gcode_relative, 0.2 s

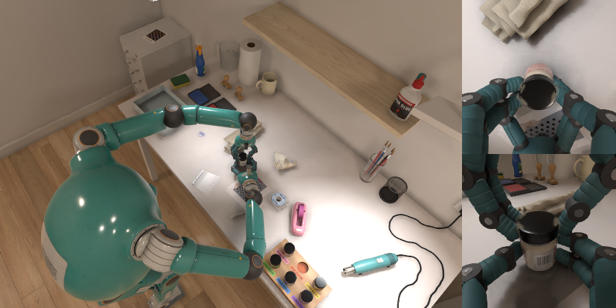R 606 -11 27, 48 83 -27, 87 -50 1, 31, tips 0 -24 145, 12 24 147, -12 24 146. L 612 -5 60, -5 -1 -100, 81 -58 -3, 32, tips 0 25 145, 12 -25 146, -12 -24 146. Base. Camera 7 -601 1305, 38 42 -82, 77 -64 3

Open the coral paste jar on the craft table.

T1 G91 G1 X0.0 Y0.0 Z0.0 A0.0 B0.0 C0.0 S16.7
T2 G91 G1 X0.8 Y0.6 Z0.6 A-0.2 B-0.2 C19.3 S17.4
